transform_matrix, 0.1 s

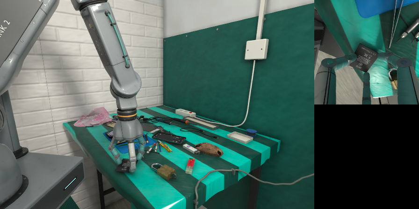R 323 225 774, 1 0 -100, 100 -1 1, 60, tips 0 -36 146, 35 19 146, -34 19 146. Camera 497 -234 1077, -17 96 -22, 99 17 -1
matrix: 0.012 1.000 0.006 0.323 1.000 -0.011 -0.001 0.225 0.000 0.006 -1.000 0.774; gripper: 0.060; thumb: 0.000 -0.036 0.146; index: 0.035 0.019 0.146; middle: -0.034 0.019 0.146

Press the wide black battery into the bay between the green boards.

matrix: -0.126 0.992 0.027 0.320 0.992 0.125 0.021 0.231 0.017 0.030 -0.999 0.793; gripper: 0.045; thumb: 0.000 -0.028 0.144; index: 0.023 0.013 0.143; middle: -0.022 0.013 0.143
